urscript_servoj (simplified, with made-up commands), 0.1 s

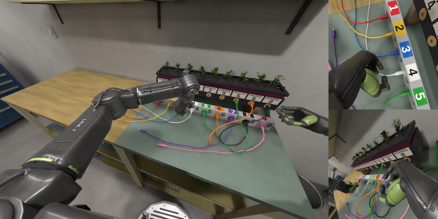R joints 33 61 -14 64 135 -73 5, 518 -400 168, -3 98 -20, 100 3 -1, 9, tips 17 30 106, 18 65 108, 6 43 74, -9 40 66, -21 39 59. L joints 84 10 -81 79 64 -92 167, 575 -26 88, 37 -55 -75, -4 -82 57, 9, tips 18 -30 106, 18 -64 108, 6 -43 74, -10 -40 66, -21 -39 59. Torso joints 389. Base. Camera 105 13 504, 72 15 -68, 20 -98 0
right: servoj([0.5827, 1.0666, -0.2458, 1.1139, 2.3628, -1.2665, 0.0854])
right: rq_move(232)
right: set_thumb([0.017, 0.030, 0.106])
right: set_index([0.018, 0.065, 0.108])
right: set_middle([0.006, 0.043, 0.074])
right: set_ring([-0.009, 0.040, 0.066])
right: set_little([-0.021, 0.039, 0.059])
left: servoj([1.4661, 0.1822, -1.4060, 1.3802, 1.1171, -1.6133, 2.9144])
left: rq_move(231)
left: set_thumb([0.018, -0.030, 0.106])
left: set_index([0.018, -0.064, 0.108])
left: set_middle([0.006, -0.043, 0.074])
left: set_ring([-0.010, -0.040, 0.066])
left: set_little([-0.021, -0.039, 0.059])
set_torso([0.389])
set_base([0.000, 0.000, 0.0000])

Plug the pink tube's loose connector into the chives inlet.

right: servoj([0.5761, 1.0673, -0.2434, 1.1205, 2.3642, -1.2619, 0.0859])
right: set_index([0.017, 0.064, 0.108])
right: set_ring([-0.010, 0.040, 0.065])
right: set_little([-0.022, 0.039, 0.059])
left: servoj([1.4494, 0.2980, -1.3943, 1.5178, 1.0700, -1.5175, 2.8324])
left: rq_move(230)
left: set_index([0.017, -0.064, 0.108])
left: set_middle([0.006, -0.044, 0.074])
set_base([0.000, 0.000, -0.0002])
